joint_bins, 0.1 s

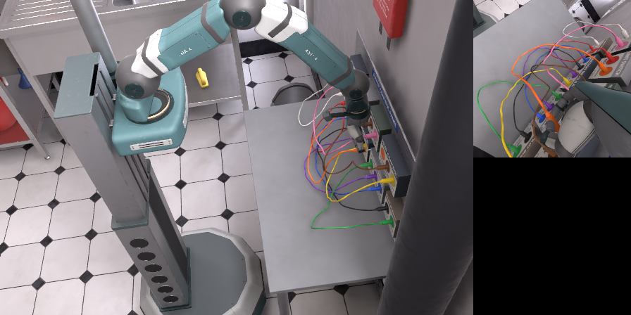R joints 8 52 88 30 -97, 624 -118 280, 12 -62 -78, 12 78 -61, 1, tips 17 34 106, 19 57 107, 7 45 63. Torso joints 900. Camera 326 -975 1359, -4 64 -76, 99 -9 -13

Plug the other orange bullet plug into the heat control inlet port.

127 136 119 130 123 0 128 128 128 128 128 128 128 128 128 128
